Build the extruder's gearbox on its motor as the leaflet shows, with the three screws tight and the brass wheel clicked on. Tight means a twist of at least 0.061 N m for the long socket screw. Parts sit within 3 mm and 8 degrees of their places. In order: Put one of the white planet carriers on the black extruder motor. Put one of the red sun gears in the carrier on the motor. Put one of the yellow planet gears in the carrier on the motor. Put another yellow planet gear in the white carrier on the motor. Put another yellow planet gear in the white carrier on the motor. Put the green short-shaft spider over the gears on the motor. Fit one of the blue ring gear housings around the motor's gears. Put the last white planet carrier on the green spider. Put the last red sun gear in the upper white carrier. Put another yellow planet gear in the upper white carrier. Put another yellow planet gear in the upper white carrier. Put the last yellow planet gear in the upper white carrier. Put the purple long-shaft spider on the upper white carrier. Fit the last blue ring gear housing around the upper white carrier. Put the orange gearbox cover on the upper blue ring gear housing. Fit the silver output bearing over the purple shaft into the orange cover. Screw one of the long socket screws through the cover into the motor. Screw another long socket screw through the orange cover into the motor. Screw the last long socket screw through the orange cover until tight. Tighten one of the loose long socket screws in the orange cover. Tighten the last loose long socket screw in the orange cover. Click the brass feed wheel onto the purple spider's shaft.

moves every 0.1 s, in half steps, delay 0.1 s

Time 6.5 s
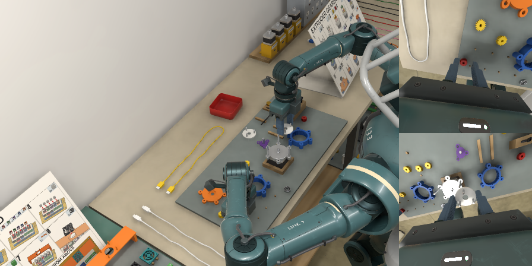C542 R540764534502600500563499578046e604712577 L500788462501600499559500580030e502717389

R474548470499494503500
R490556491
R497546497
R500526500
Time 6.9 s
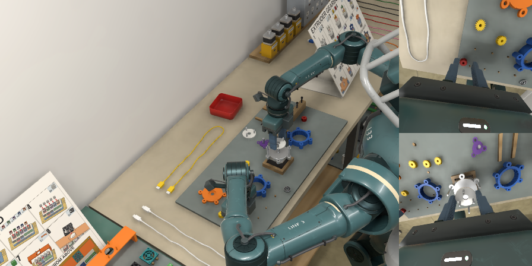C542 R535773528501600500560500580046e596716571 L500788462501600499559500580030e502717389

hold
hold
hold
R500504500499502498500 L500506496500476500500
